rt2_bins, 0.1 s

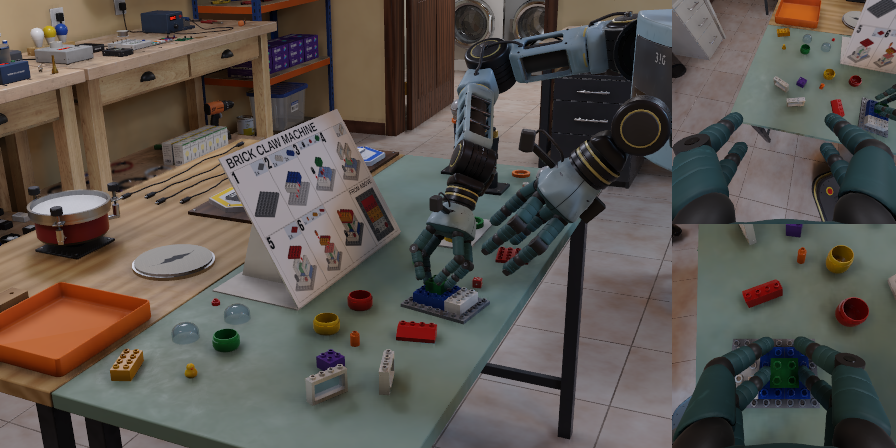R 479 11 55, 37 45 -81, 78 -63 1, 20, tips 19 -18 131, 19 18 131, -19 21 132, -19 -20 131. L 440 359 258, 66 -21 -72, -30 -95 0, 85, tips 19 50 131, 19 -51 131, -19 -50 131, -19 50 131. Base. Camera 685 1376 669, -2 -94 -35, -100 4 -4

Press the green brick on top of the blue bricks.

0 127 128 127 128 128 128 210 128 128 128 128 128 128 128 128 128 128 128 127 128 128 128 128 128 128 60 128 128 128 128 128 128 128 128 128 128 128 128 128 128 128
